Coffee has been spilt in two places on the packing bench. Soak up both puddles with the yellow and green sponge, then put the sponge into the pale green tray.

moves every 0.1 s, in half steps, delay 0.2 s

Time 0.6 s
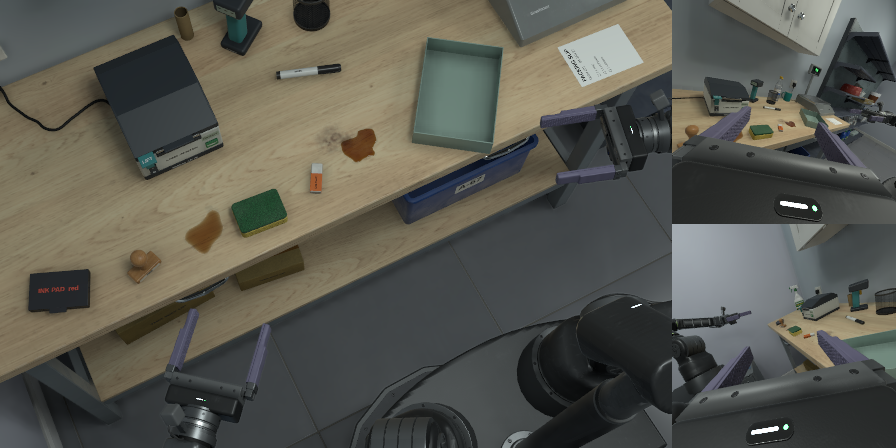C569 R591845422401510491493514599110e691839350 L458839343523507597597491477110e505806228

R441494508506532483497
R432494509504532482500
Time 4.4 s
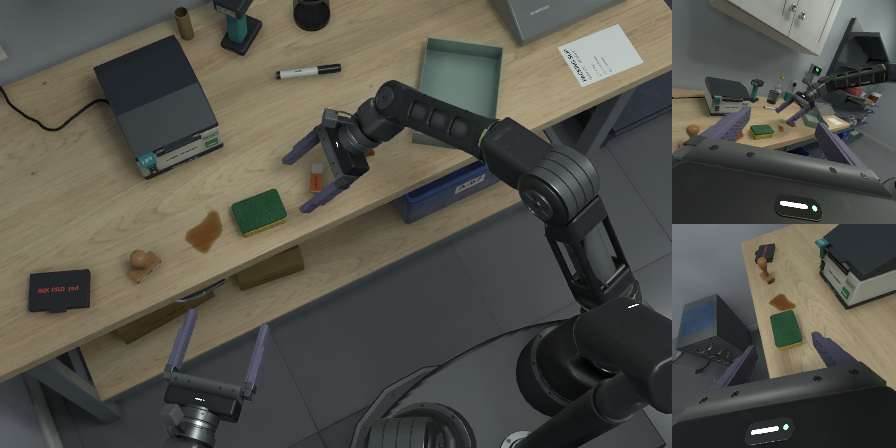C569 R476875414434571474464500593093e577791379 L458839343523507597597491477110e505807228

R470516493502498501500
R490504498
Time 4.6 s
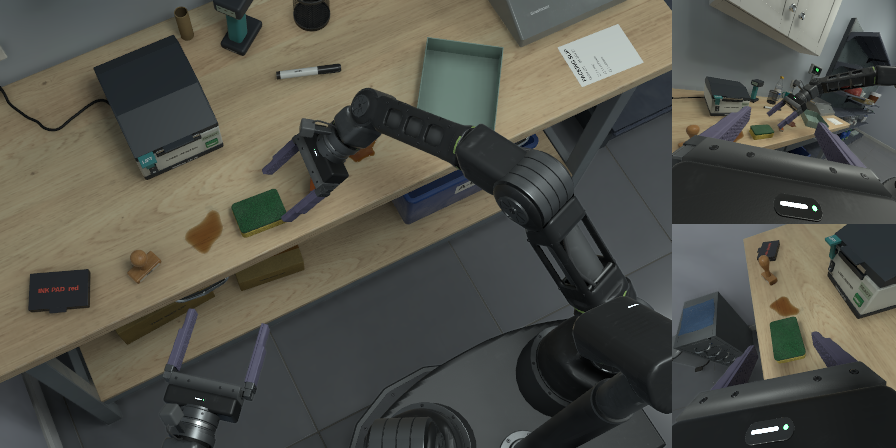C569 R469878413435571473462500592093e571795379 L457839343523507597597491477110e505807228

hold
hold
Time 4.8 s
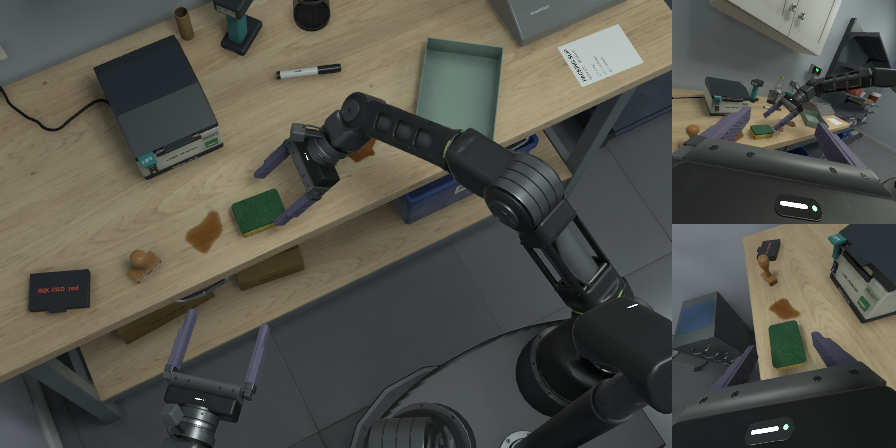C569 R468879412435571473461500592093e570797379 L458839343523507597597491477110e505807228

hold
hold
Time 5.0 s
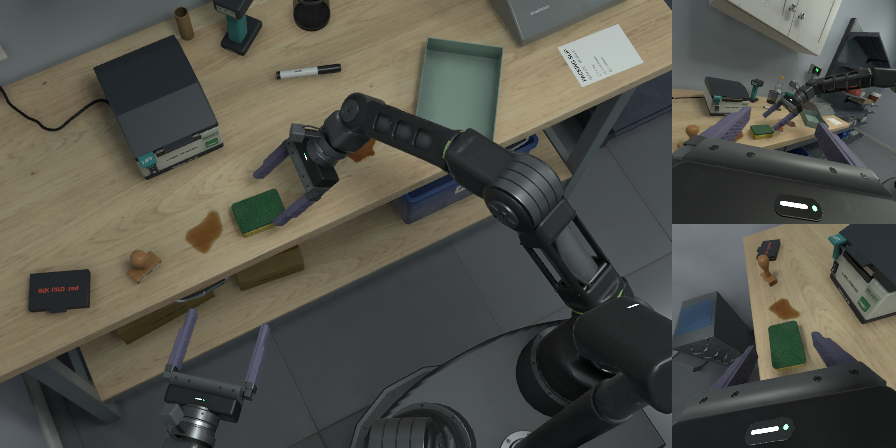C569 R468879412435571473461500592093e570796379 L458839343523507597597491477110e505807228

R504496500
L503498499
